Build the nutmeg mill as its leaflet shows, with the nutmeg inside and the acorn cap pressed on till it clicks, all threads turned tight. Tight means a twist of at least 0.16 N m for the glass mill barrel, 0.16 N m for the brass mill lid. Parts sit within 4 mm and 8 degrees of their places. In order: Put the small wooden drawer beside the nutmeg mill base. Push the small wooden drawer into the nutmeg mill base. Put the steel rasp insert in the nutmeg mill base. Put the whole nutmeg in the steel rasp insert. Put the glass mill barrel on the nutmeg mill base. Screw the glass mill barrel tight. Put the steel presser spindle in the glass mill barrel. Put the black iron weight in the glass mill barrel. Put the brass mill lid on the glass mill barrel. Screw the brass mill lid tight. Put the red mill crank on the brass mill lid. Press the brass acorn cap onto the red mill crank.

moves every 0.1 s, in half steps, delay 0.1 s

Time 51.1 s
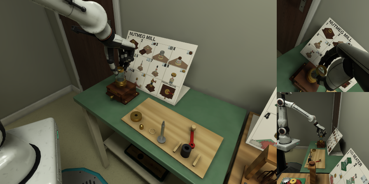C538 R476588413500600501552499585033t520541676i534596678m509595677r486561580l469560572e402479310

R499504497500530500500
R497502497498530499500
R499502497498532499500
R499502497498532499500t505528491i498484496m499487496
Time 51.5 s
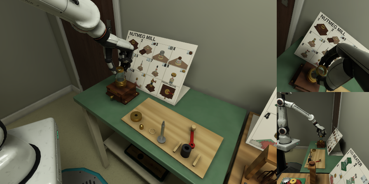C538 R476588413500600501570499571033t521541676i534596678m509595677r486561580l469560572e401479309

R499502497498532499500
R500502496498532499500
R499502497498542499500
R499502497500558500500
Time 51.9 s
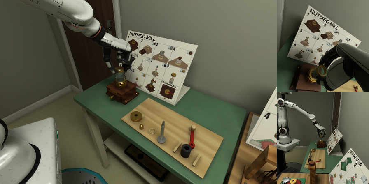C538 R476588413500600501586499552033t522541676i534596678m509594677r486561580l469560572e402479310

R498502499500570500500t503527492m500488496
R498502499498578499500
R500500500498590499500
R499500502497598501500t503526492i498485496m499489496
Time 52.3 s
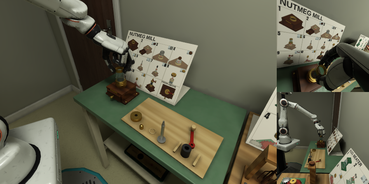C538 R475588413500600502600500503033t522540676i534596678m509594677r486561580l469560572e405480319

R499500502497600501500
R501500503497600501500
R501498503497600501500t503525492i498486496
R502498501499602502500
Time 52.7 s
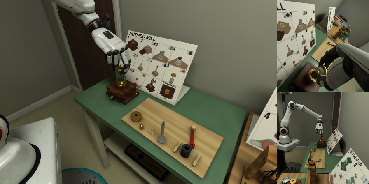C538 R475588414501600501575499434033t522540676i534595678m508594677r486561580l469560572e412487340

R502498501499602502500
R502498501501590503500
R502498501501572503500
R500498500501544503500
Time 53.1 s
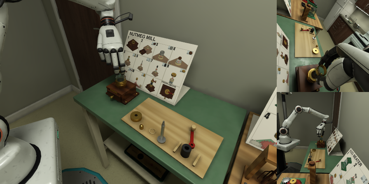C538 R475588414501600500511499401033t521540676i534595678m508594677r486561580l469560572e423498356

R500498500501516503500
Rt503526492i497485496m500489496
R500496500500500500500
hold
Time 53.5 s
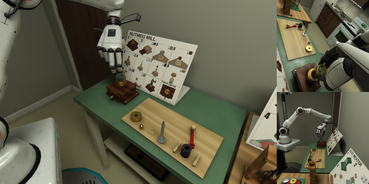C538 R475588414500600499491499400033t521540676i534596678m508594677r486561580l469560572e427501359

hold
R498498499t503523493i498486496m500489496
Rt501511498i499494499m500495499
Rt500499500i500501500m500501500
Ri500501500
Rt500499500i500501500m500501500
Rt500498500i500501500m500502500
Rt500496500i500503500m500503500
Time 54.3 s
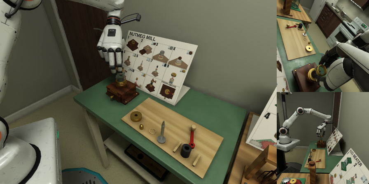C538 R476588415500600499491499400038t521539676i534599678m508597678r486561580l469560572e427501359

Rt500493500i500506500m500506500r500499502l501497504
Rr500497509l501496506
Ri500501500m501502500r500498506l500499506
Rr500499504l500499504
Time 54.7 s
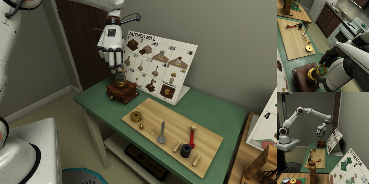C538 R475588415500600499491499400050t521532676i534604678m508603678r486558585l469556577e427501359

Rr500500503l501500502
Ri500499500l501500502
Rr500500503l501500502
Rr500500503l500500502
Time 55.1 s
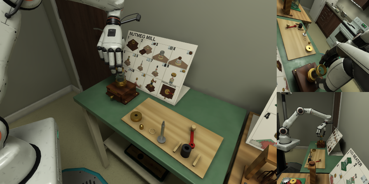C538 R475588415500600499491499400049t521532676i534602678m509602678r486558589l469556580e427501359

R500498496500482500500r500500503l500500502
R498498495500456500500r500500503l500500502
R496498494500430500500l501500502
R498496495501410498500r500499502
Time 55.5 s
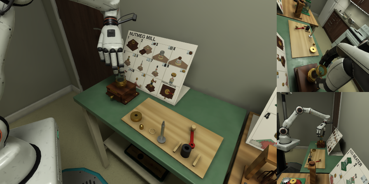C538 R475588414500600499514499401049t521532676i534602678m509602678r486558593l469556583e424499357

R498496495501402498500l501499501
R496496494499400497500
R499496493499398497500
R499496493501398498500
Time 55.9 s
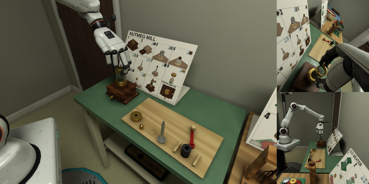C538 R475589414500600499578499437049t521532676i534602678m509602678r486557594l470555584e414488343

R499496493503402499500
R499498493503402499500
R501498494501412498500
R500496496503422499500
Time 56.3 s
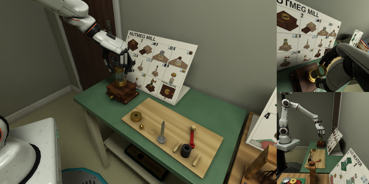C538 R475589413500600499600500508049t521532676i534602678m509602678r486557594l470555584e406481322

R500498496503430499500
R502496495503442499500
R502496496504460500500
R502496496504468500500
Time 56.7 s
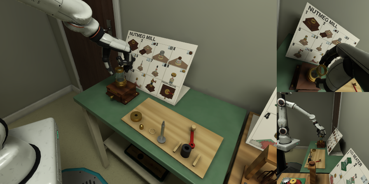C538 R475589413501600499585500553049t521532676i534602678m509602678r486557594l470555584e402479311

R502498496502470501500
R503498497500470500500
R503498499502470501500
R501498498502470501500
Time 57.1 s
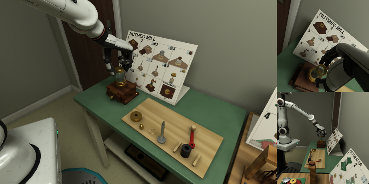C538 R476589413501600500569500572049t521532676i534602678m509602678r486557594l470555584e402479309

R502498496502470501500
R502498496502470501500
R501498498502470501500
R501498498501470503500
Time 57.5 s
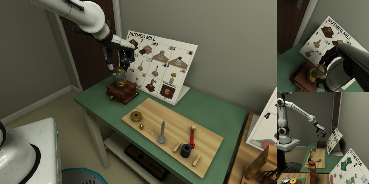C538 R476588413501600500551499586049t521532676i534602678m509602678r486557594l470555584e402479310

R503498499501470503500
R503498499502470501500
R501498498500464500500
R501498498499454502500
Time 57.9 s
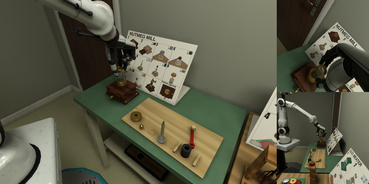C538 R476588413501600501529499596049t521532676i534602678m509602678r486557594l470555584e405479312

R502498501501450503500
R502498501501446503500
R501498498499436502500
R503500499499422502500
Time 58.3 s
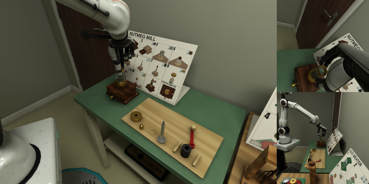C538 R476588413501600501488499599049t521532676i534602678m509602678r486557594l470555584e412481318

R503500499499412502500
R502500501498404504500
R502500501497408503500
R502502501497426503500
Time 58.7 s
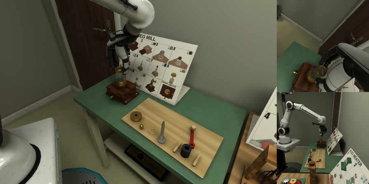C538 R477588414501600502428499570049t521532676i534602678m509602678r486557594l470555584e427486330

R501500498497450503500
R499500497495480502500
hold
R499498497497500501500
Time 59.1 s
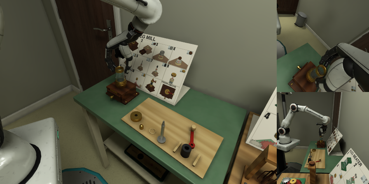C538 R477588414500600501411499545049t521532676i534602678m509602678r486557594l470555584e435492338

hold
hold
Rt500504500i500494500m500495500
Rt500510500i500489500m500489500
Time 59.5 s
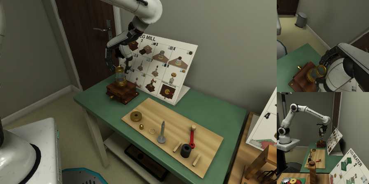C538 R477588414499600500411499545049t521532676i534602678m509602678r486557594l470555584e435493338

Rt501503500i500498500m500499500r500500499
Rt501512497i499495498m499496498r500501496l500501498
Rt502522494i498490496m499493496r500500496l501500496
Rt503529491i498485496m499487495r500500496l501501496
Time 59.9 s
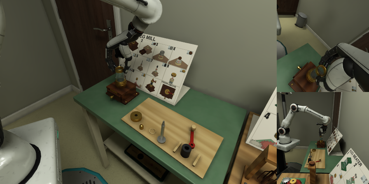C538 R477588414499600500411499545036t521539676i534597678m509596677r486557592l470556583e435493338

R497498497500514500500i498485496r500500496l501501496
R498498495500538500500t503528491i498482496m500487496r500500496l501501496
R496498494503564499500r500501496
R496498494503586499500r500501496l500501497
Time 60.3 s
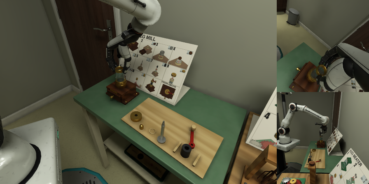C538 R477588414499600500421500561033t520541675i534596678m509594676r486557587l470557578e433491336

R497500492503596499500t504529491i498484496r500501496l500501497
R496500494503594499500
R496500494503584497500t505529491r499501497l500501497
R496500494502568496500
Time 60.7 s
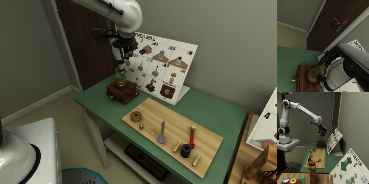C538 R477588413499600500479500598033t520540675i534595678m509594677r486558583l470558575e419483323

R495500496502556496500
R495500496502552496500t506528491i497484495r500502498l500501499
R496502494501548498500
R495502496499540497500
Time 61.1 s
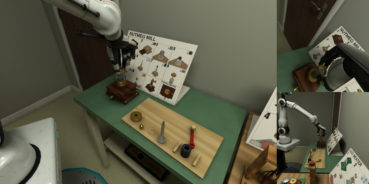C538 R477588413500600501523499597033t520541675i534596678m509594677r486560580l469559572e408480315

R497500497499532497500
R497500497500530500500
R497502497500530500500
R497502497499530497500
